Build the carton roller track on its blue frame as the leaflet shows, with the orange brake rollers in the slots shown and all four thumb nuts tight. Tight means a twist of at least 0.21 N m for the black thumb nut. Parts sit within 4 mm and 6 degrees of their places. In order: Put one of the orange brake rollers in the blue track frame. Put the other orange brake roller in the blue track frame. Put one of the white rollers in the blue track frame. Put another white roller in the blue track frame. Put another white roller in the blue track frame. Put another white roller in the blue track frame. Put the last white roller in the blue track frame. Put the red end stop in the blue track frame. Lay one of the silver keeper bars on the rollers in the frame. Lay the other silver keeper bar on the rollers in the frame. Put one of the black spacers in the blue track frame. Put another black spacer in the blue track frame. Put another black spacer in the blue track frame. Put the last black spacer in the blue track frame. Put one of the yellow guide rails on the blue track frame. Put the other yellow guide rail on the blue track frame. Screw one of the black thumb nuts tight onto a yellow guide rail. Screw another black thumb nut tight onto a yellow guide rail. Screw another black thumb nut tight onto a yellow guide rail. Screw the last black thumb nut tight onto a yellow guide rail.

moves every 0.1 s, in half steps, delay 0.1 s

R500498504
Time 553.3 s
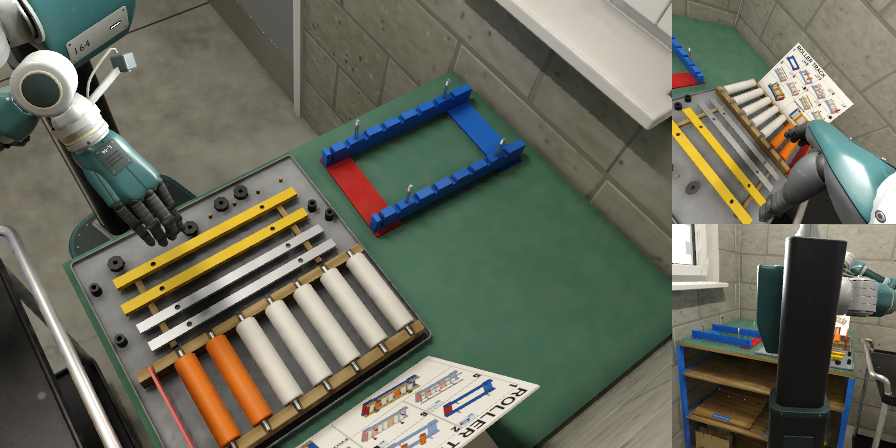C559 R438687371499600500578501438096t515488623i521606624m504606625r487607622l472604602e351671351

B502503501
B508511503
B517522505
B526532507
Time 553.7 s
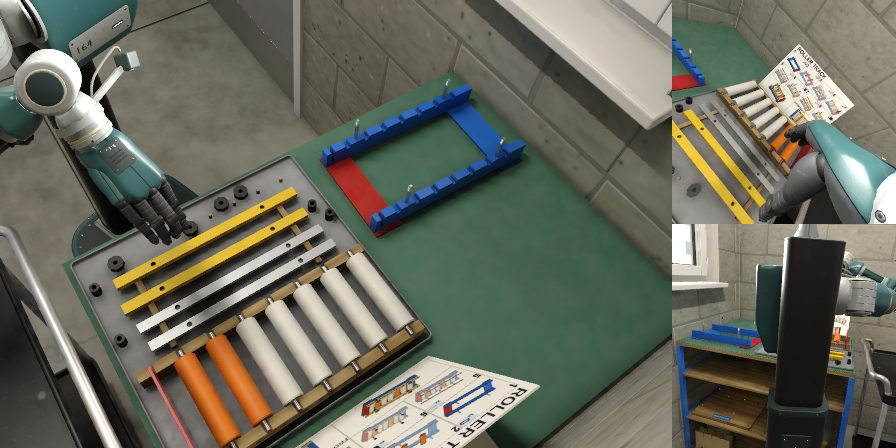C559 R446687374500600501579501439096t515488623i521606624m504606625r487607622l472604602e358671352

B532541510
B536547511
B538550512
B538550512
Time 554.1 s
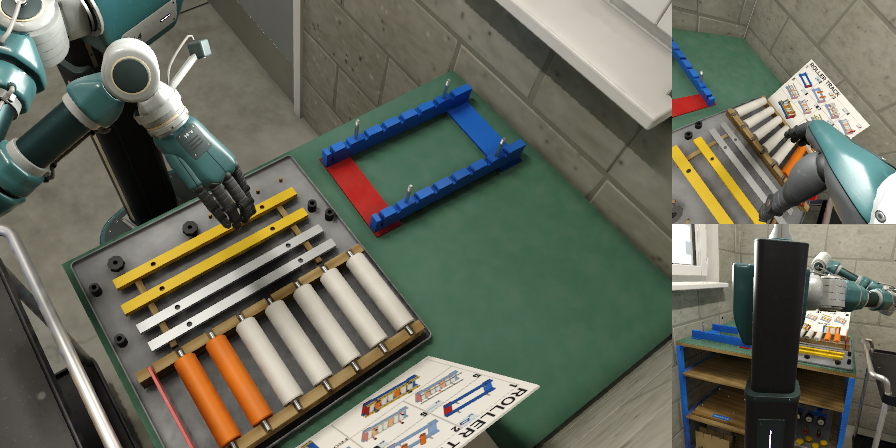C559 R471687382499600500581501441096t515488623i521606624m504606625r487607622l472604602e385671358

B537547511
B533543510
B528536509
B521527507
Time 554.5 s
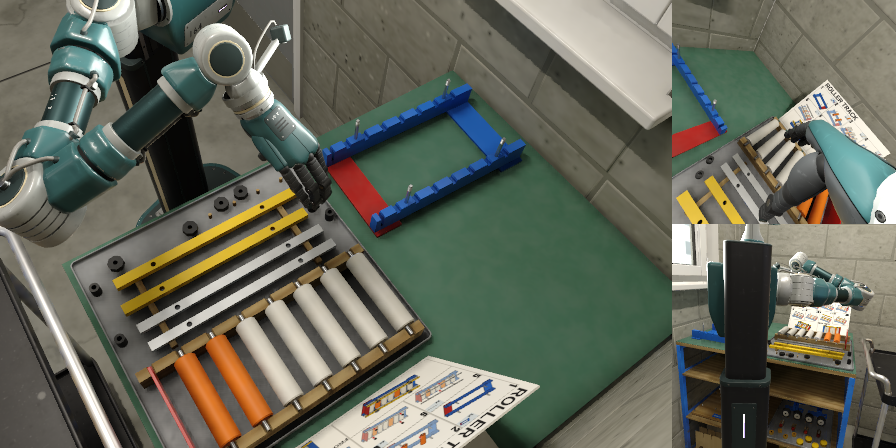C559 R499687391499600500583501444096t515488623i521606624m504606625r487607622l472604602e411671364

B513517504
hold
hold
hold
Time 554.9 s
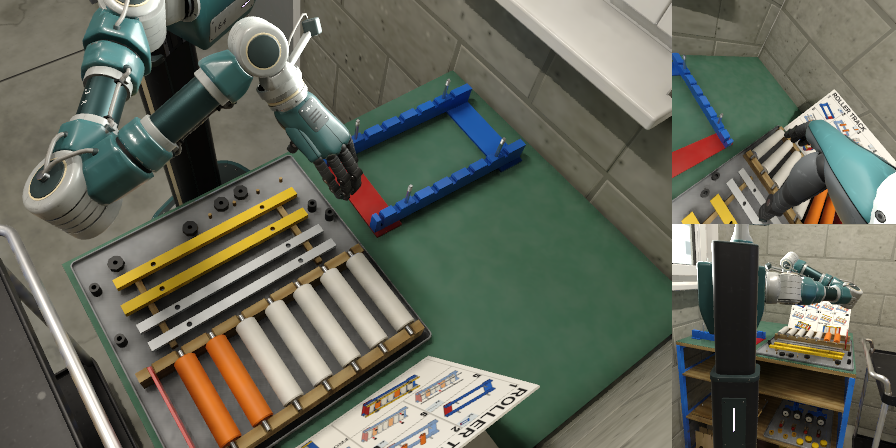C559 R502687393499600500583501444096t515488623i521606624m504606625r487607622l472604602e416671366

R502500502
hold
hold
hold
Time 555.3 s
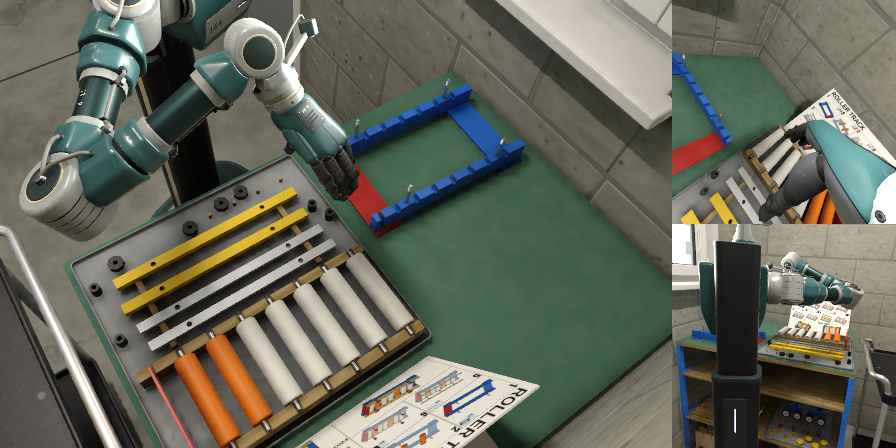C559 R502687393499600501583501444096t515488623i521606624m504606625r487607622l472604602e417671366

hold
hold
hold
Ri501500500r500489501l500498501
Ri502500500m501500500r500458494l502476507
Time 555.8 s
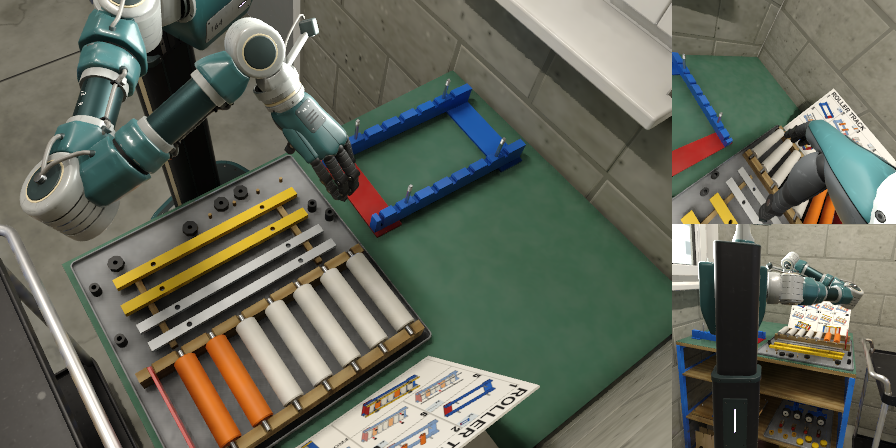C559 R502687393499600501583501444096t515488623i521606624m504606625r487606622l472604602e417671366

Rm502500500r502436467l506446496
Ri502500500m502500500r503448447l507438468
Rr502475456l504462454
Rr501496479l502488462
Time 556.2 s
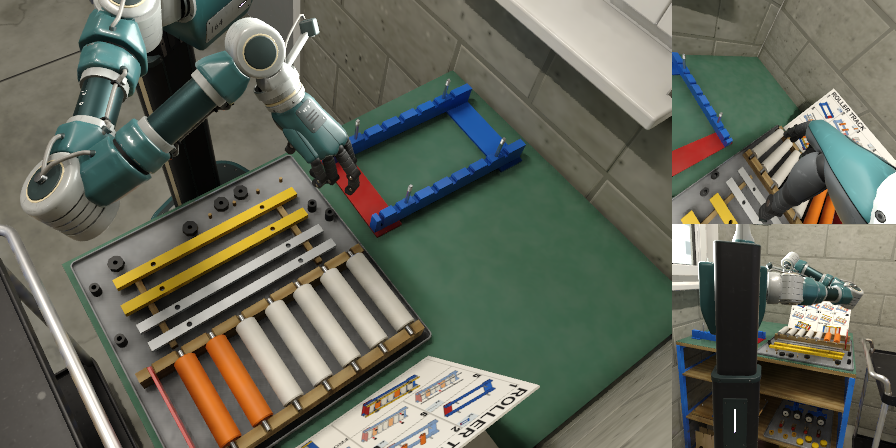C559 R502687393499600501583501444096t515488623i524605624m506606625r490539575l478538577e417671366

Rl500500484
Rr500501495l501500495
R500500504l500500498
R502502506502500500500r500500498
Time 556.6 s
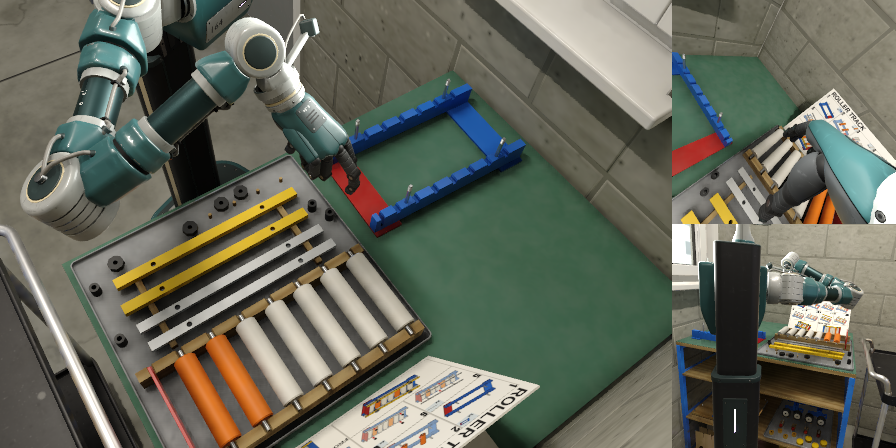C559 R502687393499600501583501444096t515488623i524605624m506606625r490540568l479539561e417671366

R501504512508500501500r500500499
R501506516514502499500
R503508520518502499500r500501499
R502512526524502500500e486502501
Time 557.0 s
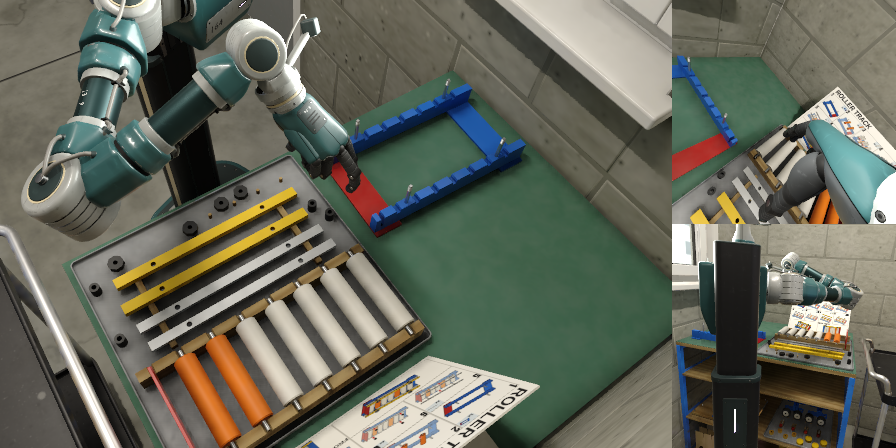C559 R503689396499600510582506444096t515488623i524605624m506606625r490540567l478539560e417672366

R504512532530504500500e486500501
R503512538536506501500e484502501
R503510544542506501500e482506501
R503508546546510501500e484504503
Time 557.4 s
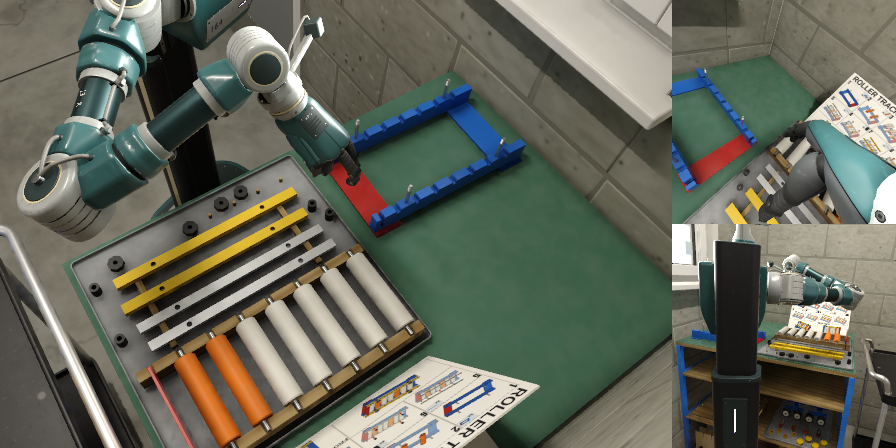C559 R504692404500594535580521444096t515488623i524605624m506606625r490540566l478539560e415673366

R504502548552514502500e482506503
R506496553560516504500e480506503
R506486553566518505500e482506505
R508476549570524507500e480504505
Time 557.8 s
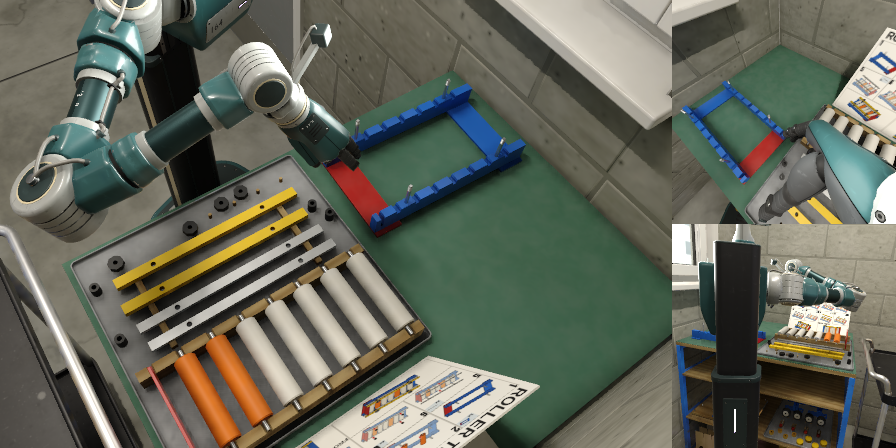C559 R505691414503575566574542448096t515488623i524605624m506606625r490540566l478539560e411674366

R513468543574528509500e478506504
R518458533579530514500e474506502
R522448522585534516500e476506504
R526442506589538519500e473508506
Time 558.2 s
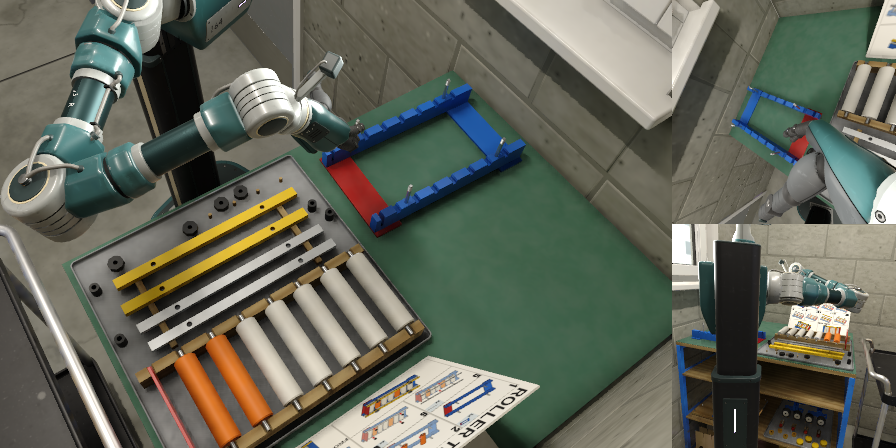C559 R509682423517530594560572466096t515488623i524605624m506606625r490540566l478539560e408675367

R531438486593542523500e471504506
R537438465596544527500e473504506
R542440443600546529500e473504506
R544450419604548532500e475500506
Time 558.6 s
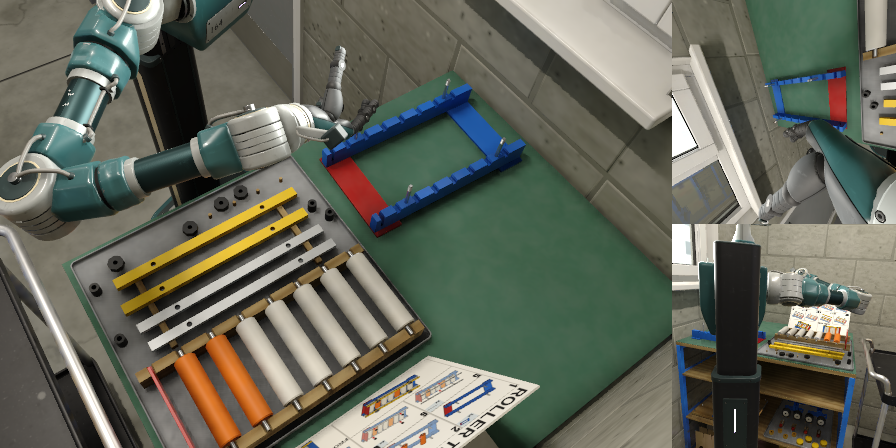C559 R519665416551465578539591515096t515488623i524605624m506606625r490540566l478539560e403676368

R542464397606550534500
R537480376608552536500
R530502358612552536500
R521526347614554534500
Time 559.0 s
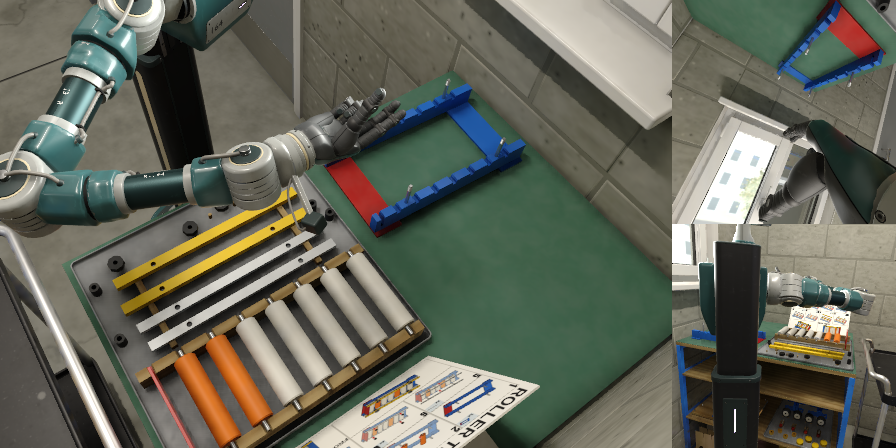C559 R527659391580444522533571562096t515488623i524605624m506606625r490540566l478539560e397676370

R510550342616554535500
R494570341616556533500e473492508
R475584346610558528500e473488508
R458588357600562525500
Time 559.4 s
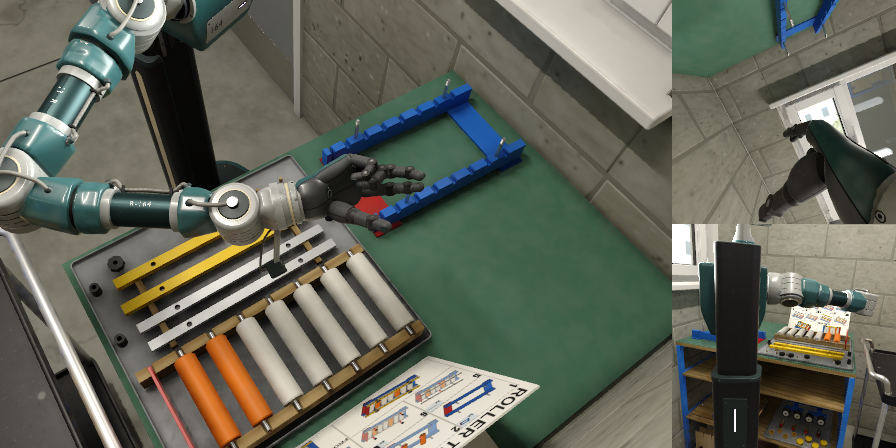C559 R526675350581485443558509581096t515488623i524605624m506606625r490540566l478539560e392675371

R444584368586564526500
R434568385566564527500
R432540409540556529500e492492503
R437520433522546534500e496498502
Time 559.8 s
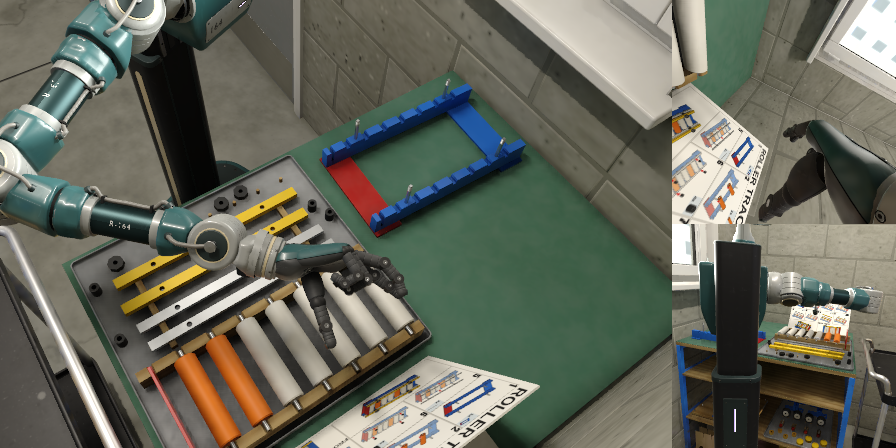C559 R514691325551530419586488550096t515488623i524605624m506606625r490540566l478539560e389673373

R437512453515534539500e500496500
R446516472513520543500
R467524490513502541500
R490528503511486537500
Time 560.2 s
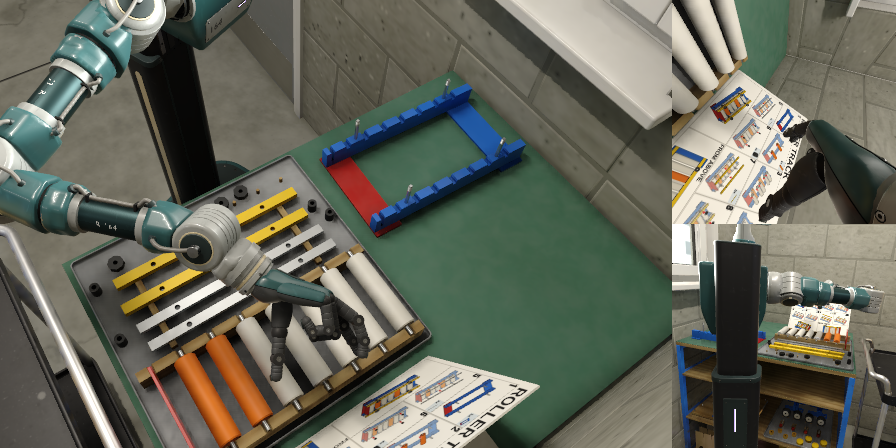C559 R500696316522550416595510531096t515488623i524605624m506606625r490540566l478539560e390672372

R503526514512478531500
R495526520520478526500
R468526520530486522500
R441524516543498521500
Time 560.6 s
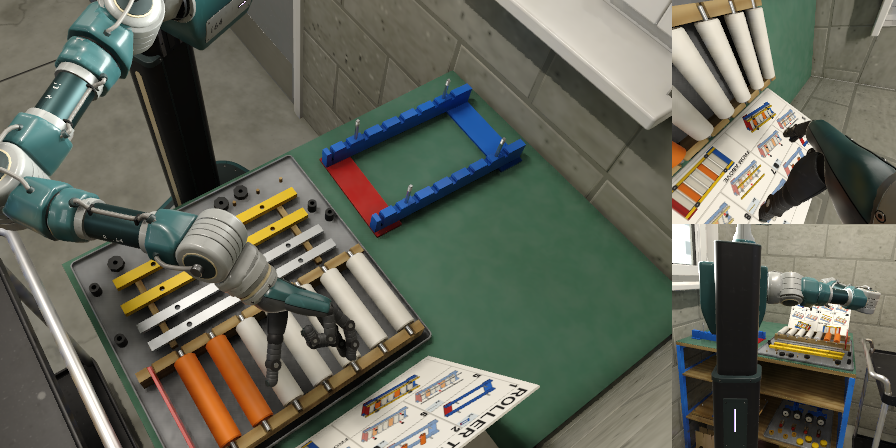C559 R497704319520568429585525547096t515488623i524605624m506606625r490540566l478539560e394673371

R423520516549508520500
R420514522551512516500
R426506527549512514500
R432498529545510513500
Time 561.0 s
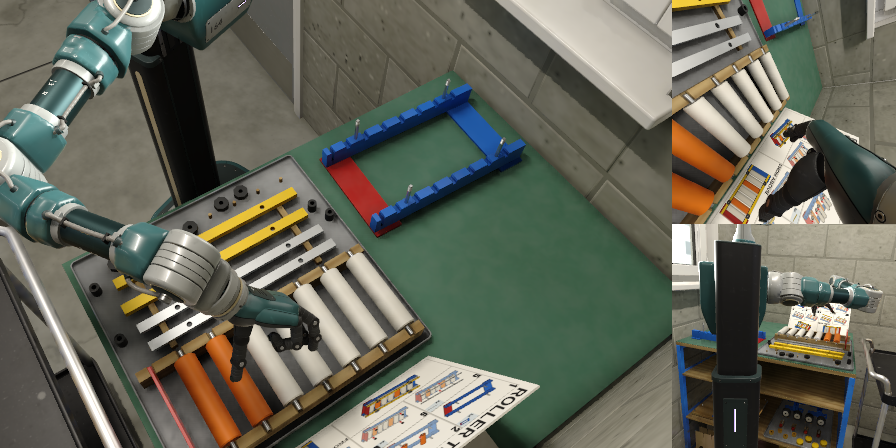C559 R482708323508588454585518550096t515488623i524605624m506606625r490540566l478539560e389671372

R440492530541508511500
R448486530538506507500
R454484527532504504500
R460482523528502504500
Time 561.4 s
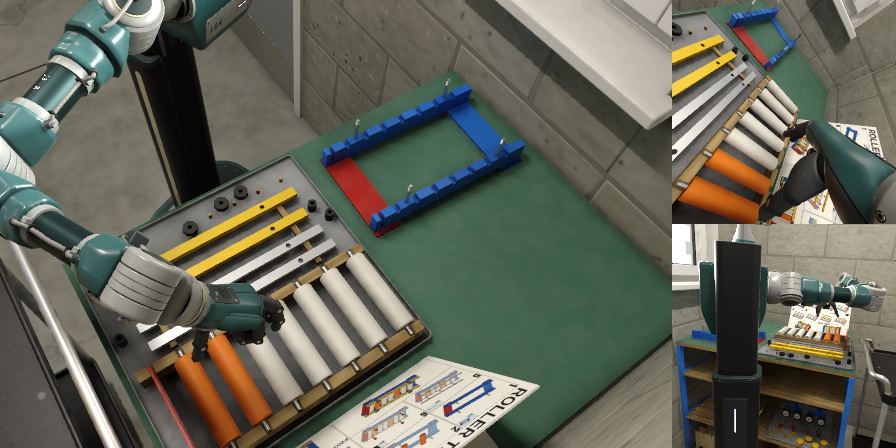C559 R469706331501599483587507550096t515488623i524605624m506606625r490540566l478539560e386668374

R468482522524500504500
R475484518518500501500
R479488514514500501500
R485490511510500501500
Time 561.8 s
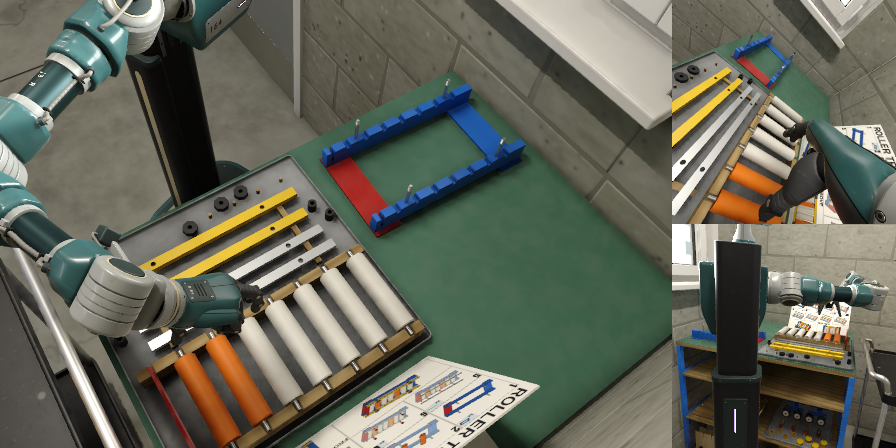C559 R463703335500600497586501550096t515488623i524605624m506606625r490540566l478539560e384667375

R491494507506500500500
hold
hold
hold
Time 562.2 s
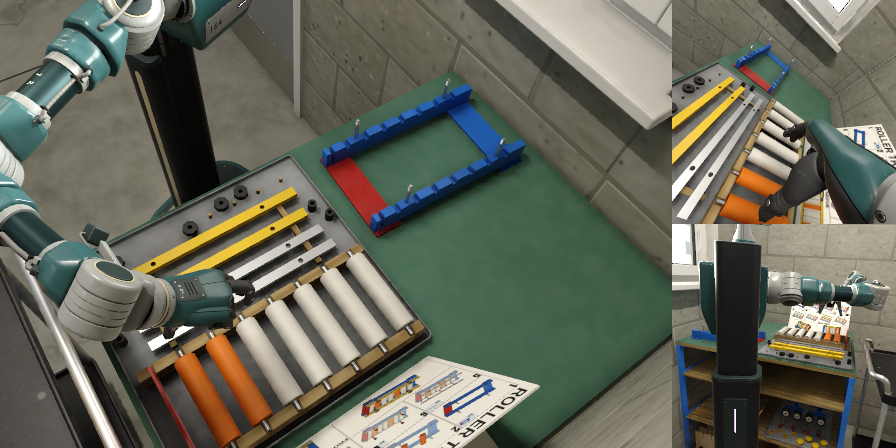C559 R462703336500600500587500550096t515488623i524605624m506606625r490540566l478539560e384667375

hold
hold
R500498506
hold
hold
R500498504
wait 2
R500508502e502512500
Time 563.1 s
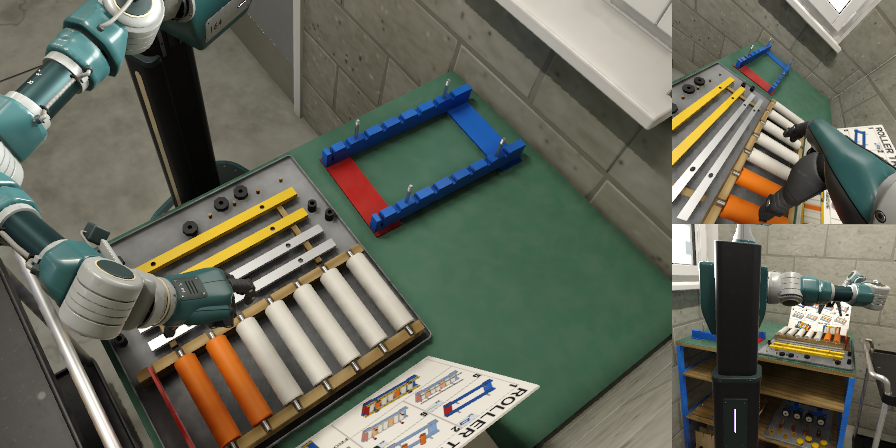C559 R462703336500600500586500550096t515488623i524605624m506606625r490540566l478539560e384667375

R500522502e502526500
R500532504e502536500
R500530504e500534500
R500516504e500522500
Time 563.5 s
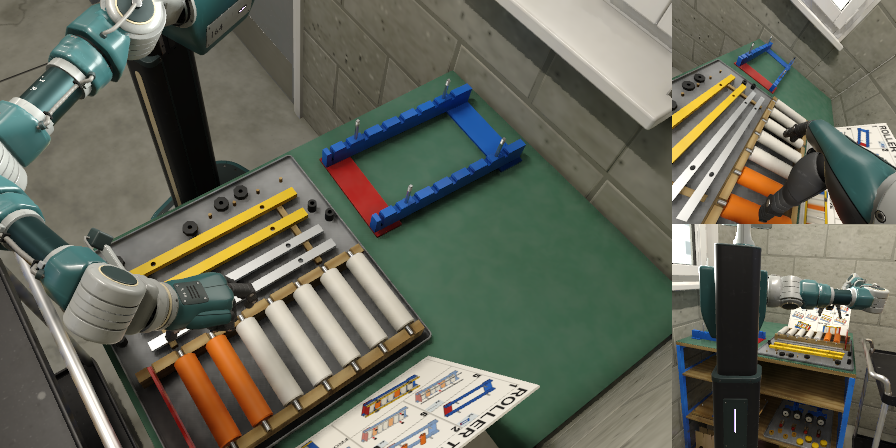C559 R462709336500600500587500550096t515488623i524605624m506606625r490540566l478539560e384673375

hold
hold
hold
hold
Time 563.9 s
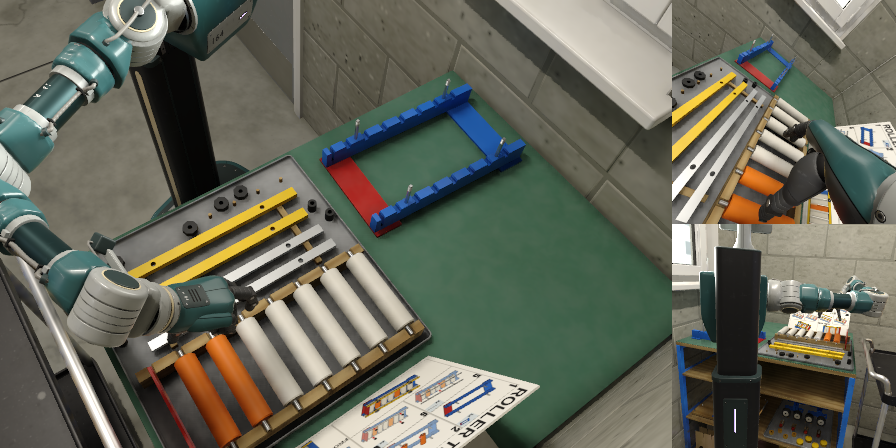C559 R462709336500600500587500550096t515488623i524605624m506606625r490540566l478539560e384674375

R509510487500498498500t500504501i500493501m500496500
R520522471502494498500t500509501i500488501m500491500
R531538456504492496500t500511501i500486501m500488500
R534554450504490494500t500513500i500488500m500488500
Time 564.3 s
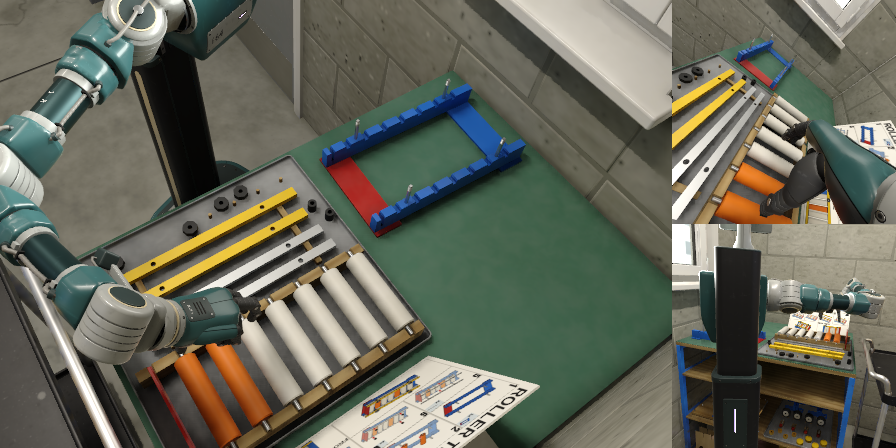C559 R466714330502600502585497553085t515496624i524594626m506598625r490540566l478539560e391678371

R527568460502492496500t500512500i500489500m500488500
R518574475t500513500i500489500m500488500
R509564491t500514500i500489500m500488500
R502546498t500511500i500495500m500489500
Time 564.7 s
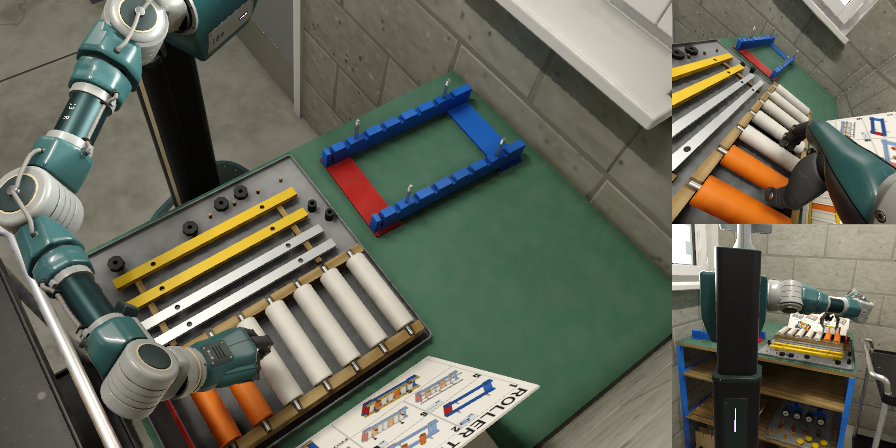C559 R471729324503600504583495556055t515511624i524580626m506583625r490540566l478539560e401685369

R500522502t500503500i500496500m500495500
R500506504t500502500i500498500m500496500
Rt500502500i500496500
Rt501512499i499493499m500494499r500500497l501501498
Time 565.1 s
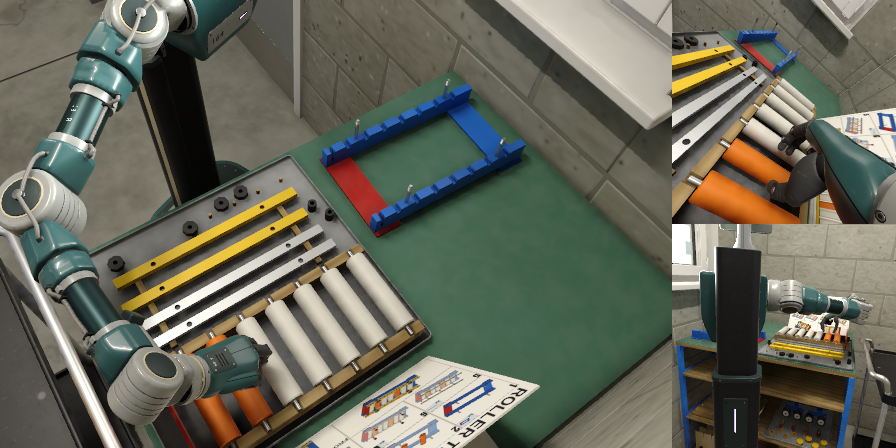C559 R471732324503600503583495556044t515517624i524575626m506576625r490540566l478539560e401686369

R500502502t500501500i500499500m500499500r500500499l501500500
R498520504i500502500r500500501
R498538506l500500501
R498544506r500500501e502510502
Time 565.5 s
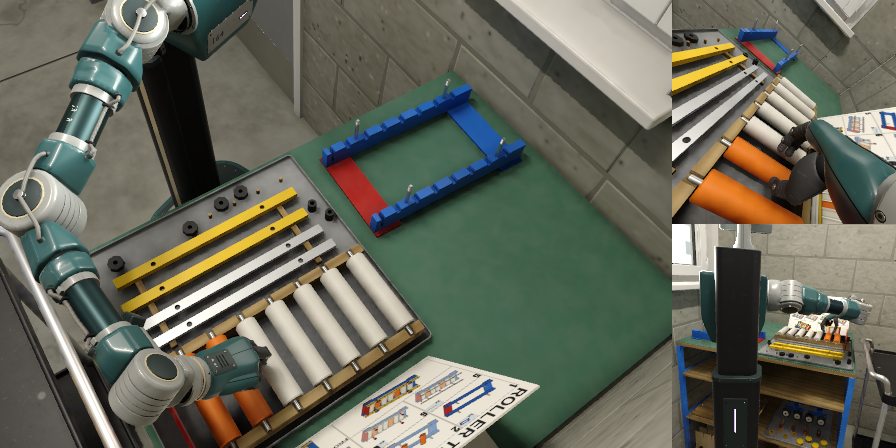C559 R470737324503600503583496556042t515518624i524575625m506575625r490540566l479539560e401687370

R500538504t500503500i500497500m500497500e506508500
R500522504t500506500i500495500m500495500e506508500
R500508504i500495500m500495500e504504500
R500502504t500505500i500495500m500501500
